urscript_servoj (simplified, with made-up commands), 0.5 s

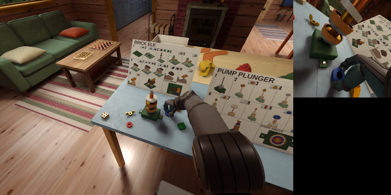R joints -62 24 -44 106 59 33 -65, 481 245 793, 0 0 -100, 70 71 0, 35, tips 13 14 104, 20 61 105, 5 62 105. Torso joints 366. Base. Head 22 44. Camera 16 190 1342, 67 27 -69, 37 -93 0
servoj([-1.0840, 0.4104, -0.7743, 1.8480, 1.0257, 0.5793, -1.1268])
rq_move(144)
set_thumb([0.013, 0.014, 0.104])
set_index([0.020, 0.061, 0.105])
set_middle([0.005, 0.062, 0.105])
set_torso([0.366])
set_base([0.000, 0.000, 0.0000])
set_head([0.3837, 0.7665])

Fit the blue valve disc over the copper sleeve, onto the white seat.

servoj([-1.2721, 0.2847, -0.9404, 1.6846, 0.6671, 0.7512, -0.7237])
rq_move(191)
set_thumb([0.013, 0.022, 0.104])
set_index([0.020, 0.056, 0.104])
set_middle([0.005, 0.058, 0.104])
set_head([0.3845, 0.7678])
